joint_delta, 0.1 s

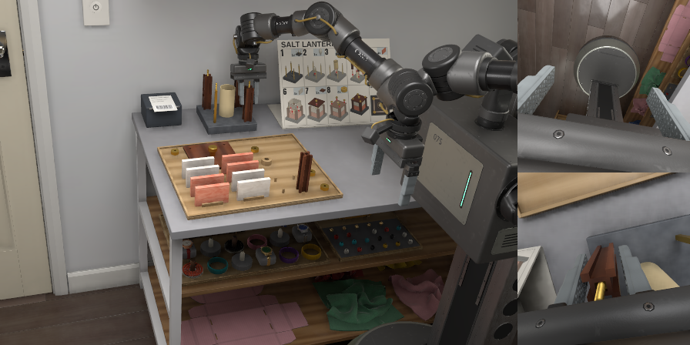R joints -39 125 -15 57 -51 68 -5, 386 -734 106, 0 25 -97, 100 -2 0, 36. L joints 161 15 -122 117 -45 56 -165, 370 112 307, 0 0 -100, 0 -100 0, 110. Torso joints 570. Base. Camera 1037 1042 982, -32 -79 -52, -94 33 8

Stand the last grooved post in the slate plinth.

R506505493500497506497500 B500500500
